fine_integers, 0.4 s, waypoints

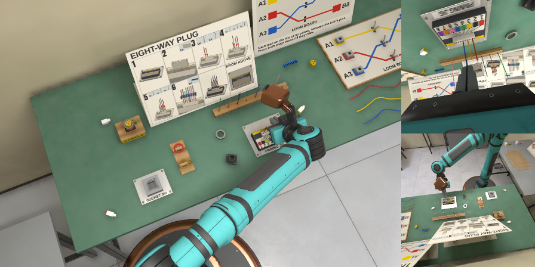R 483 -343 124, 66 18 -73, -26 97 0, 1. Camera -30 -27 1392, 37 -5 -93, -14 -99 0
48332,-34350,12393,-3108,23702,1249,146

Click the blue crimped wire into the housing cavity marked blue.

48338,-34305,11386,-3112,23701,1245,0
